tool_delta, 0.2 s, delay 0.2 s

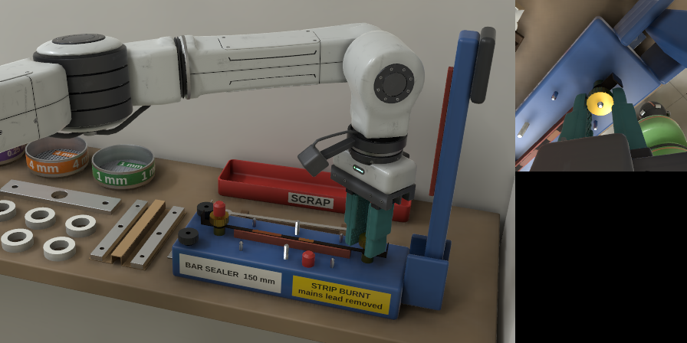R 150 534 813, 0 100 0, 61 0 -79, 24. Camera 618, 1 48 88, 100 -3 0

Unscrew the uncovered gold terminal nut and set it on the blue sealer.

R496475465500500530495
